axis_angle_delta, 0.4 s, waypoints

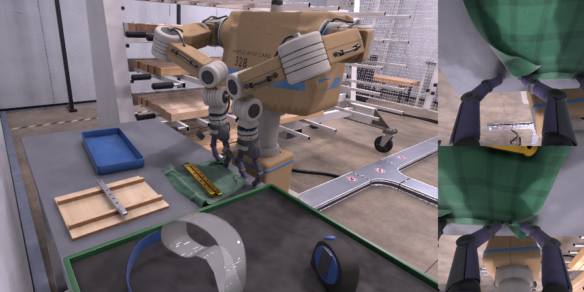R 215 -19 17, -15 3 -99, -17 -98 0, 31, tips 0 -25 146, 0 23 147. L 242 132 16, -15 2 -99, -17 -99 0, 33, tips 0 26 145, 0 -23 146. Base. Camera 904 653 459, -66 -66 -37, -72 69 5

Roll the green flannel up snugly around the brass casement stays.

right position: -0.1 -0.2 0.0; rotation: -1.00 -0.02 -0.05 0.1; gripper: 5.0; thumb: 0.0 -1.3 0.0; index: 0.0 0.8 0.0
left position: 0.0 0.3 0.1; rotation: 0.97 0.18 -0.13 0.1; gripper: 5.4; thumb: 0.0 1.3 0.1; index: 0.0 -1.0 0.0
base: 0.0 0.0 0.0
